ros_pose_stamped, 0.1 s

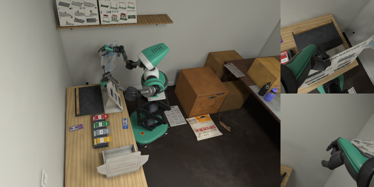R 551 -254 424, 78 0 -62, 62 0 78, 25, tips 15 19 124, 15 74 126, 7 44 74, -10 40 66, -21 39 60. L 494 2 246, -42 -53 -74, -86 -2 50, 0, tips 15 -40 124, 22 -52 126, 4 -52 125, -13 -51 122, -26 -48 108. Base. Camera 396 1439 1553, -12 -69 -71, -99 11 7
right_pose: {position: {x: 0.5513, y: -0.2535, z: 0.4239}, orientation: {x: 0.638, y: 0.637, z: 0.305, w: 0.308}}
right_gripper: {position: 0.0249}
right_thumb: {thumb_x: 0.0149, thumb_y: 0.0193, thumb_z: 0.1242}
right_index: {index_x: 0.0146, index_y: 0.0742, index_z: 0.1257}
right_middle: {middle_x: 0.0066, middle_y: 0.0440, middle_z: 0.0744}
right_ring: {ring_x: -0.0097, ring_y: 0.0403, ring_z: 0.0657}
right_little: {little_x: -0.0212, little_y: 0.0387, little_z: 0.0600}
left_pose: {position: {x: 0.4943, y: 0.0020, z: 0.2459}, orientation: {x: 0.715, y: -0.599, z: 0.010, w: 0.360}}
left_gripper: {position: 0.0000}
left_thumb: {thumb_x: 0.0155, thumb_y: -0.0396, thumb_z: 0.1243}
left_index: {index_x: 0.0219, index_y: -0.0522, index_z: 0.1259}
left_middle: {middle_x: 0.0043, middle_y: -0.0523, middle_z: 0.1252}
left_ring: {ring_x: -0.0129, ring_y: -0.0508, ring_z: 0.1217}
left_little: {little_x: -0.0262, little_y: -0.0478, little_z: 0.1082}
base: {forward: 0.0000, left: 0.0000, turn_left: 0.000}

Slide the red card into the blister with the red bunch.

right_pose: {position: {x: 0.5509, y: -0.2534, z: 0.4242}, orientation: {x: 0.638, y: 0.637, z: 0.305, w: 0.308}}
right_gripper: {position: 0.0250}
right_thumb: {thumb_x: 0.0150, thumb_y: 0.0192, thumb_z: 0.1242}
right_index: {index_x: 0.0145, index_y: 0.0744, index_z: 0.1258}
right_middle: {middle_x: 0.0065, middle_y: 0.0440, middle_z: 0.0735}
right_ring: {ring_x: -0.0098, ring_y: 0.0403, ring_z: 0.0654}
right_little: {little_x: -0.0209, little_y: 0.0387, little_z: 0.0601}
left_pose: {position: {x: 0.4945, y: 0.0020, z: 0.2425}, orientation: {x: 0.716, y: -0.598, z: 0.010, w: 0.360}}
left_thumb: {thumb_x: 0.0175, thumb_y: -0.0596, thumb_z: 0.1163}
left_index: {index_x: 0.0199, index_y: -0.0382, index_z: 0.1199}
left_middle: {middle_x: 0.0046, middle_y: -0.0498, middle_z: 0.1240}
left_ring: {ring_x: -0.0123, ring_y: -0.0489, ring_z: 0.1205}
left_little: {little_x: -0.0253, little_y: -0.0465, little_z: 0.1076}
